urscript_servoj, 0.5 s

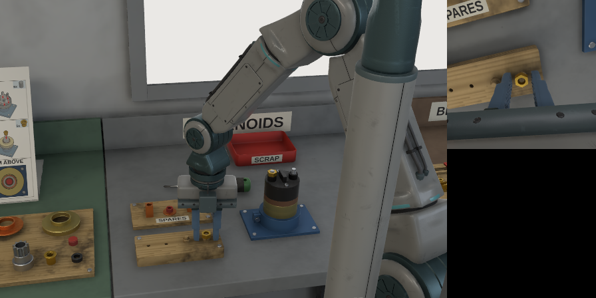R joints -28 27 14 117 -10 37 48, 402 282 39, 0 1 -100, 0 -100 -1, 27. Torso joints 496. Base. Camera -546 326 730, 88 -7 -47, -6 -100 3
servoj([-0.4856, 0.4719, 0.2419, 2.0383, -0.1684, 0.6492, 0.8383])
rq_move(192)
set_torso([0.496])
set_base([0.000, 0.000, 0.0000])

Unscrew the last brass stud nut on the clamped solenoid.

servoj([-0.4810, 0.4429, 0.2453, 2.0328, -0.1541, 0.6819, 0.8425])
set_base([0.000, 0.000, -0.0003])
